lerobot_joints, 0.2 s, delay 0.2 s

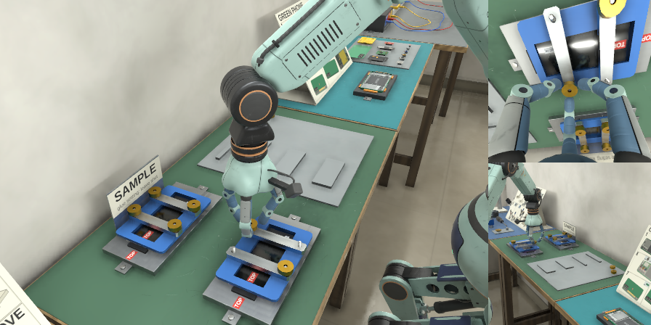R joints -39 26 94 -9 51 -4, 395 324 56, 0 0 -100, 66 75 0, 31, tips 0 -23 146, 20 12 147, -21 11 147. Torso joints 146. Base. Camera 137 805 554, 40 -73 -56, -88 -47 -2
{"j1.pos": -38.7, "j2.pos": 26.2, "j3.pos": 93.8, "j4.pos": -9.3, "j5.pos": 51.3, "j6.pos": -4.4, "grip.pos": 22, "thumb_x.pos": 0.0, "thumb_y.pos": -23.5, "thumb_z.pos": 146.2, "index_x.pos": 20.3, "index_y.pos": 11.8, "index_z.pos": 146.5, "middle_x.pos": -20.9, "middle_y.pos": 11.5, "middle_z.pos": 146.9, "t1.pos": 146.3, "forward.pos": 0.0, "left.pos": 0.0, "turn_left.pos": 0.0}

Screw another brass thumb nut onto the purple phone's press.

{"j1.pos": -38.6, "j2.pos": 26.4, "j3.pos": 93.5, "j4.pos": -9.0, "j5.pos": 51.7, "j6.pos": -59.6, "grip.pos": 22, "thumb_x.pos": 0.0, "thumb_y.pos": -23.6, "thumb_z.pos": 146.2, "index_x.pos": 20.3, "index_y.pos": 12.0, "index_z.pos": 146.5, "middle_x.pos": -20.4, "middle_y.pos": 11.0, "middle_z.pos": 146.9, "t1.pos": 146.2, "forward.pos": -0.1, "left.pos": -0.1, "turn_left.pos": 0.0}
